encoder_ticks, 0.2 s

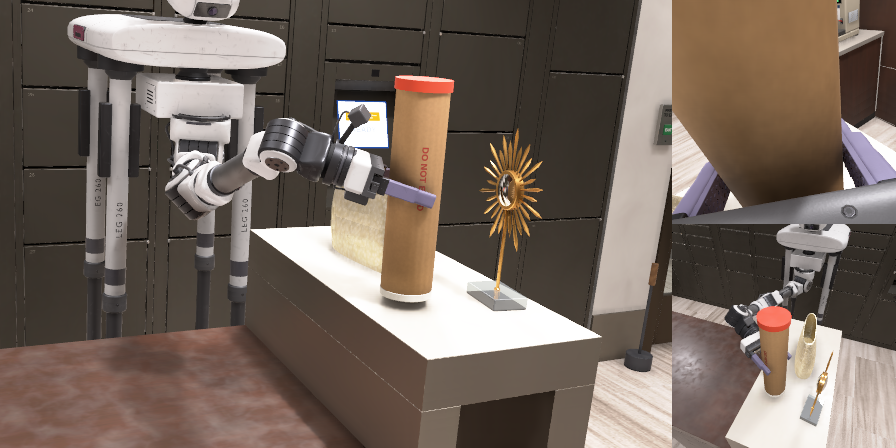R joints 22 88 -45 42 -70 66 -52, 1013 107 377, 44 86 -25, 89 -45 0, 77. Torso joints 658. Camera 2081 -588 637, -86 44 -24, 44 90 8
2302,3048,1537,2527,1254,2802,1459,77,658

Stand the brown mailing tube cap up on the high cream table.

2302,3041,1535,2529,1253,2798,1454,68,658
